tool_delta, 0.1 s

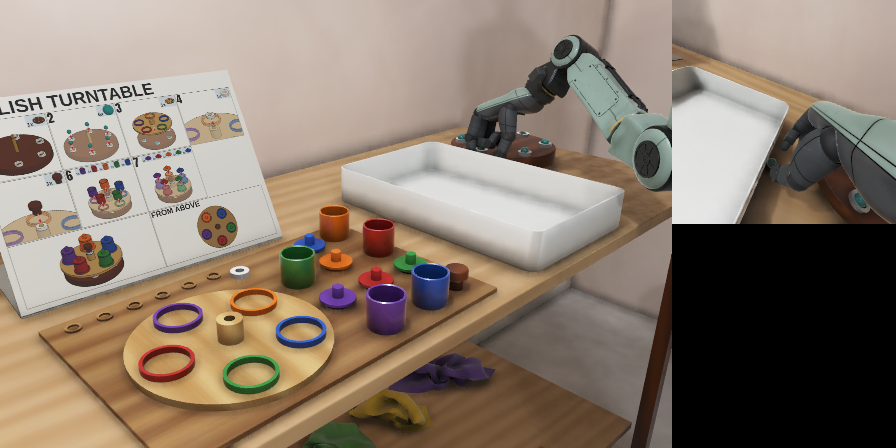R 307 395 1307, -25 94 -23, -67 1 74, 16, tips 20 32 149, 21 81 150, 8 52 89, -13 48 80. Base. Camera 1245, 0 38 92, 100 1 0

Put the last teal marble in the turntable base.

R499501520500500500501t500500500i500500500m499500500r500500500 B500500500
